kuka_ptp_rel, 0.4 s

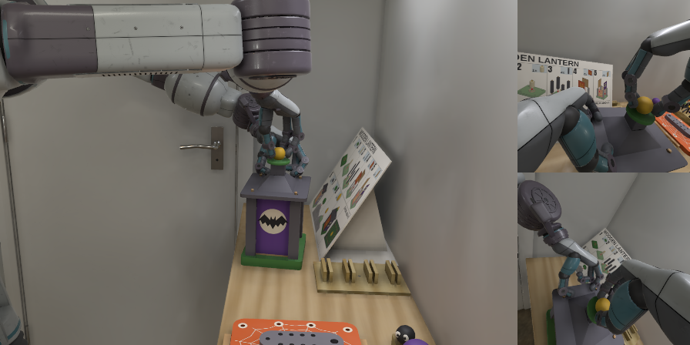R joints 102 4 -99 94 57 -67 74, 618 299 1104, -1 0 -100, 90 44 0, 22, tips 21 36 153, 34 79 154, 8 79 154. L joints 84 73 -98 90 146 -38 -23, 641 367 1016, -20 -66 -72, -96 29 0, 31, tips 25 -22 138, 24 -93 139, 9 -54 91. Torso joints 561. Base. Camera 335 -972 1414, 17 95 -27, 98 -17 2

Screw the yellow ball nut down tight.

R: PTP_REL {A1 -3.61, A2 -6.32, A3 3.82, A4 -4.57, A5 -3.55, A6 -22.66, A7 24.73}
R: GRIP(7.6)
L: PTP_REL {A1 0.19, A2 -0.09, A3 -0.11, A4 0.14, A5 -0.31, A6 0.15, A7 0.37}
L: GRIP(32.3)
